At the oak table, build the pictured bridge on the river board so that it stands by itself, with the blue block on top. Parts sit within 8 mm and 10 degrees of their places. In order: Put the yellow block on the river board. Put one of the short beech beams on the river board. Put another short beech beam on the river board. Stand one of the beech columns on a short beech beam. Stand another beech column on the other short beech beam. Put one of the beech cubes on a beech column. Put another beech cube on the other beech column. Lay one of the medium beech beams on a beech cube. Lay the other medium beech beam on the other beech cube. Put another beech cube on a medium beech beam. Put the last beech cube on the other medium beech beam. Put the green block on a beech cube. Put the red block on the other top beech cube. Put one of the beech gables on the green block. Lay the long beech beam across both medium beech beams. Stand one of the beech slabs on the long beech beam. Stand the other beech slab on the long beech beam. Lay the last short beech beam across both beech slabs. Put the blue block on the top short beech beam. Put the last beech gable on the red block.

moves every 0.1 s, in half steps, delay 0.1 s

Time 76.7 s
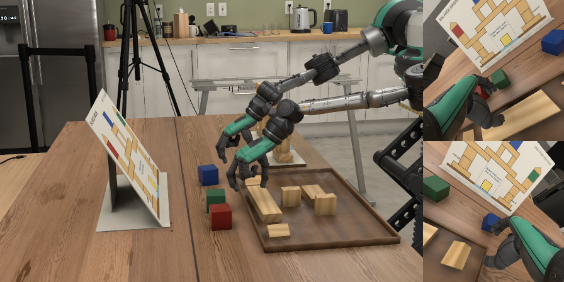C516 R513625641500600500400500497056t515511625i524582626m506582626r490540566l478539560e590569709 L520625583500600499599500513056t515489625i524418625m506417626r490460566l479461559e619556551

B513530499
B517541499
B521549500
B523554500
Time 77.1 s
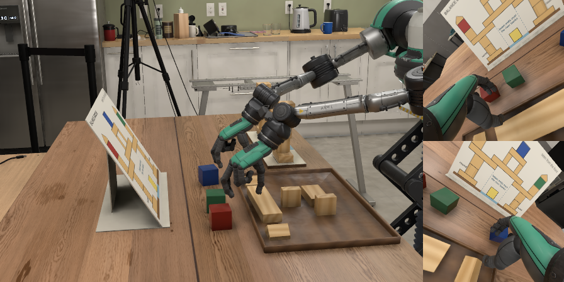C516 R506625621500600501400500497056t515511625i524582626m506582626r490540566l479539560e585569692 L513626562500600499599500513056t515489625i524418625m506417626r490460566l479461559e614556533

B524556499
B524556499
B522553499
B519546499
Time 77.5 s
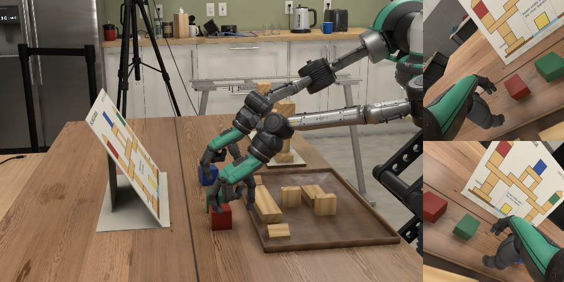C516 R500626600500600501400500498056t515511625i524582626m506582626r490540566l479539560e578569668 L507626541500600500599500513056t515489625i524418625m506417626r490460566l479461559e606556509

B516537499
B511526500
B505513500
hold
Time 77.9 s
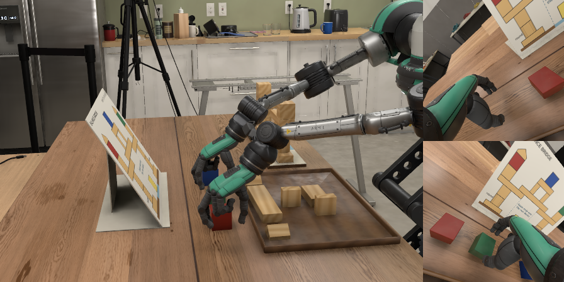C516 R496626587500600502400500498056t515511625i524582626m506582626r490540566l479539560e574569656 L503626529501600500599499513056t515489625i524418625m506417626r490460566l479461559e602556497

hold
hold
hold
hold
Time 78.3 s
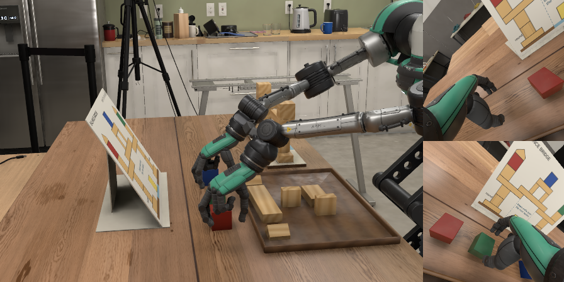C516 R496625588500600501400500498056t515511625i524582626m506582626r490540566l479539560e574569656 L503626530500600499599500513056t515489625i524418625m506417626r490460566l479461559e602556497

hold
hold
R501510498
R502524492
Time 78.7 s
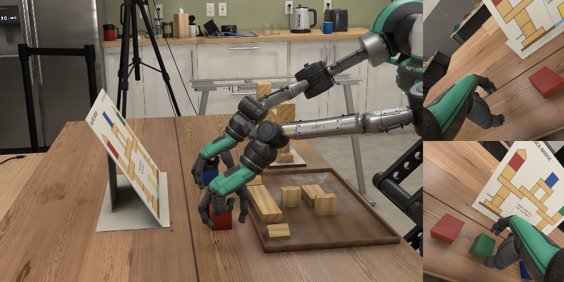C516 R496627588500600501400500498056t515511625i524582626m506582626r490540566l478539560e575570655 L503626530500600499599500513056t515489625i524418625m506417626r490460566l479461559e602556497

R502536492
R500536496t500502500i500497500m500496500
R499524502t500505500i500495500m500494500
R502512501i500495500
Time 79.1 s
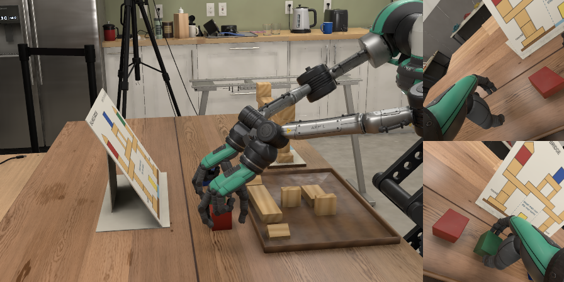C516 R496633587500600501400500498050t515514625i524579626m506578626r490540566l478539560e576572653 L503626530500600500599500513056t515489625i524418625m506417626r490460566l479461559e602556497

R502506501500498500500t500504500i500495500m500494500
Rt500500499i500499499m500498499
Rt500506499i499497499m500496498r500500499l500500499
R500498500t501512498i499495499m500495498r500500497l501500497
R501484503t501516498i499493499m500493498
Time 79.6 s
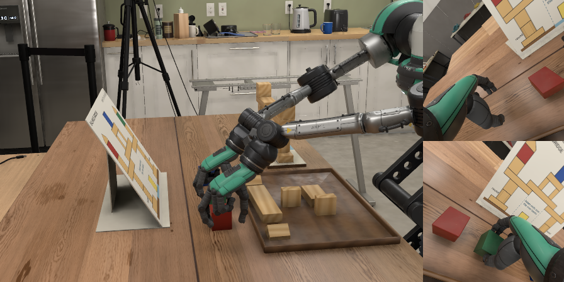C516 R497634587500600501400500497048t515514624i524577625m506577625r490540565l478539559e576572653 L503626530500600500599500513056t515489625i524418625m506417626r490460566l479461559e602556497

R504470509r500500497l501501497
R508458533i500493499m500492498r500500497l501500497
R515450560l500500498
R520452582r499500497l500500498e503490595
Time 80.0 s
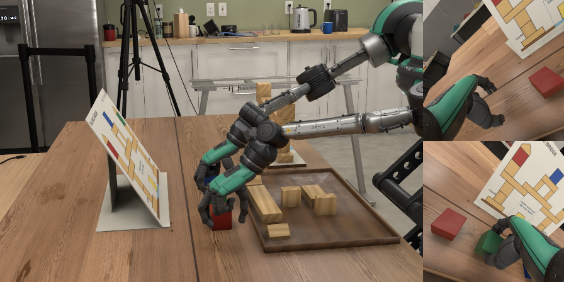C516 R498627592500600501400500497046t515515624i524576625m507576625r491540561l479539555e576571663 L503626529500600500599500513056t515489625i524418625m506417626r490460566l479461559e602556497

R525458594
R526462600r500501497l500501498
R525466602
R523466601
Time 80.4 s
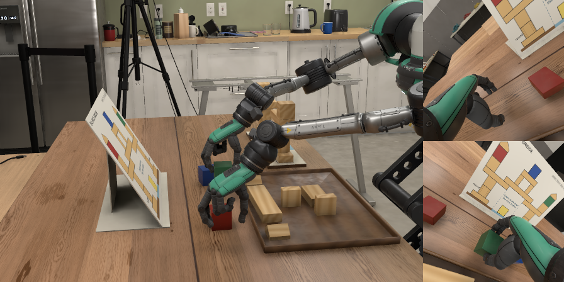C516 R503619612499600501400499497046t515515624i524576625m507576625r490541558l479540553e580569684 L503626530500600500599500513056t515489625i524418625m506417626r490460566l479461559e602556497

R526468600r500501498l500501499e536474592
R525468602501498498500 L500498507
R525466602 L500496516
R525466602r499502499l500501499 L497494528
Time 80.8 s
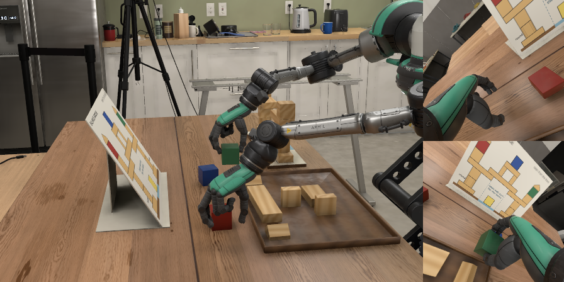C516 R509612633500600501400500496046t515515624i524576625m507576625r490542556l478541552e589564703 L503626531500600500599500513056t515489625i524418625m506417626r490460566l479461559e602557497

R525468602500498500500 L496492537
R525468602 L494490548
R526466600 L495490555
R525466599 L494490560
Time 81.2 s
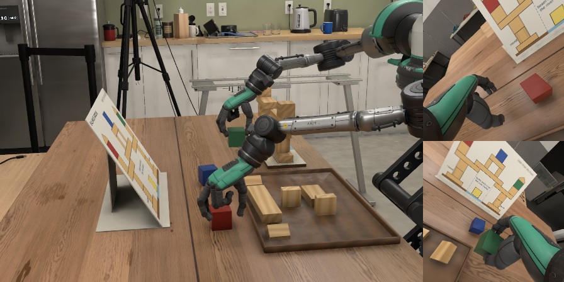C516 R515604658499600501400499495046t515515624i524576625m507576625r490543556l478542551e603555718 L502624541500600499599500513056t515489625i524418625m506417626r490460566l479461559e599557501

R525468599499498497500 L493490561
R526468600 L493492561e474498531
R526468600500498500500 L494494560
R526468600500498500500 L496500554
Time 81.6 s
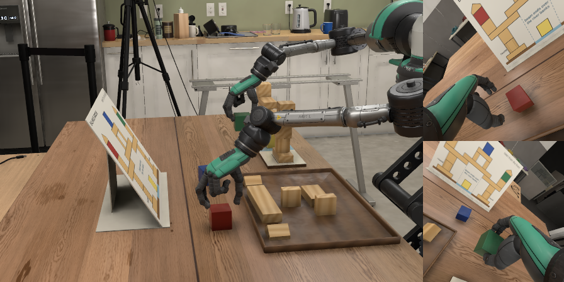C516 R521598676500600500400500494046t515515624i524576625m507576625r490543556l478542551e617543727 L501622553500600499599500513056t515489625i524418625m506417626r490460566l479461559e594558508

R526468600 L498508543
R525466599500498500500 L498514527
R525468599 L500518516
R525468599e554460504 L500518507
